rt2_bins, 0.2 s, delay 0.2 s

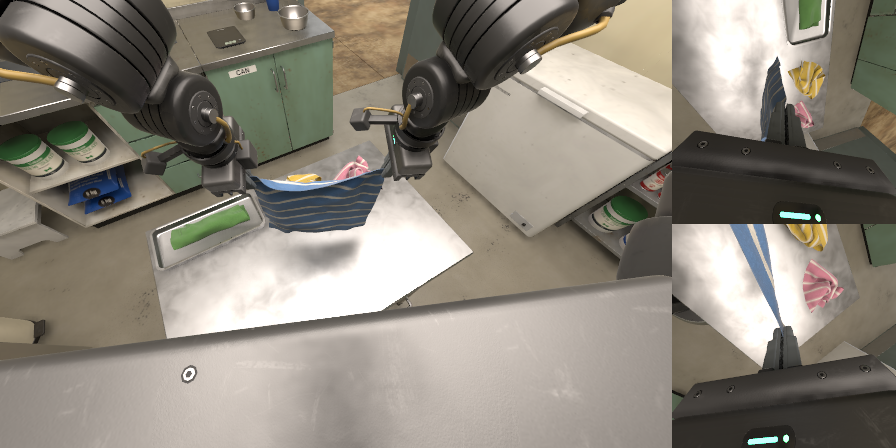R 433 -143 1177, 29 7 -96, 96 0 29, 2. L 434 132 1177, 29 -7 -95, 96 0 29, 2. Base. Head -7 60. Camera 116 3 1535, 49 -7 -87, -12 -99 1

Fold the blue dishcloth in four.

0 115 128 118 130 146 130 255 116 129 118 127 145 127 255 128 128 128 128 128
